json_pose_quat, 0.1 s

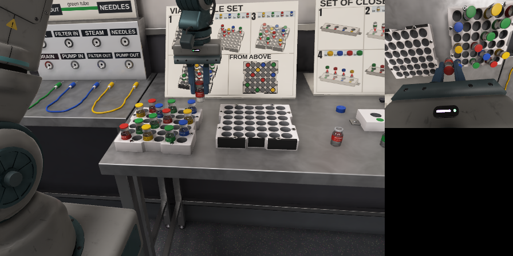R 545 -173 115, -1 0 -100, -2 100 0, 22. Base. Camera -155 -304 426, 84 19 -51, 18 -98 -6
{"arm": {"position": [0.545, -0.173, 0.115], "rotation": [0.003, 0.011, -1.000, 0.000], "gripper": 0.022}, "base": [0.000, 0.000, 0.000]}

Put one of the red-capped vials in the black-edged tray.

{"arm": {"position": [0.579, -0.210, 0.115], "rotation": [0.003, 0.013, -1.000, 0.001], "gripper": 0.000}}
